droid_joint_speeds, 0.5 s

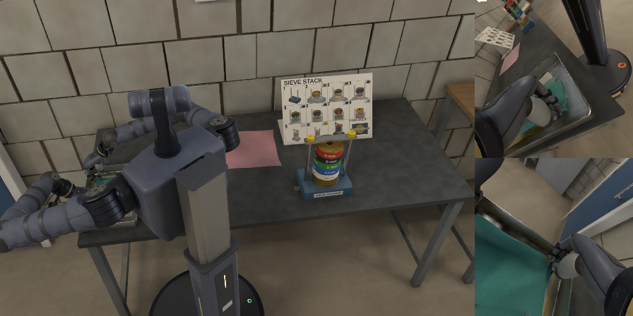R joints 73 14 -95 78 64 -41 17, 566 82 40, 1 1 -100, 57 82 2, 0, tips 17 44 122, 24 56 126, 5 51 124, -10 43 56, -22 41 51. L joints 63 55 -85 102 111 -71 -87, 395 188 41, -1 -2 -100, 56 83 -2, 0, tips 15 -28 123, 20 -44 123, 5 -42 123, -10 -43 56, -22 -42 51. Torso joints 662. Base. Camera -784 448 1324, 55 -47 -69, -67 -74 -3

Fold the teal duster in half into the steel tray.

[0.07, 0.10, 0.04, 0.18, 0.01, -0.10, 0.05, 1.00, 0.000, 0.000, 0.000, 0.000, 0.000, 0.000, 0.000, 0.000, 0.000, 0.000, 0.000, 0.000, 0.000, 0.000, 0.000, 0.07, 0.03, 0.05, 0.13, 0.02, -0.04, 0.14, 1.00, 0.000, 0.000, 0.000, 0.000, 0.000, 0.000, 0.000, 0.000, 0.000, 0.000, 0.000, 0.000, 0.000, 0.000, 0.000, 0.000, 0.000, 0.000, 0.000]
